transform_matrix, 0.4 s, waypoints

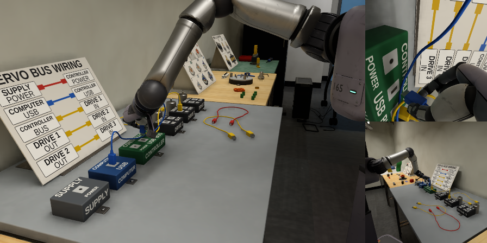R 517 -343 907, -39 -63 -67, 87 -49 -4, 6, tips 15 26 104, 13 51 105, 6 38 53, -8 36 47. Base. Camera 560 538 1209, -18 -93 -31, -98 19 0
matrix: 0.300 0.872 -0.386 0.517 0.604 -0.487 -0.631 -0.343 -0.739 -0.044 -0.673 0.907; gripper: 0.006; thumb: 0.015 0.026 0.104; index: 0.013 0.051 0.105; middle: 0.006 0.038 0.053; ring: -0.008 0.036 0.047
base: 0.000 0.000 0.000

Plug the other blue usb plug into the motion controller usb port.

matrix: 0.198 0.902 -0.385 0.518 0.634 -0.417 -0.651 -0.341 -0.748 -0.115 -0.654 0.906; gripper: 0.000; thumb: 0.016 0.036 0.101; index: 0.014 0.042 0.102; ring: -0.008 0.035 0.047
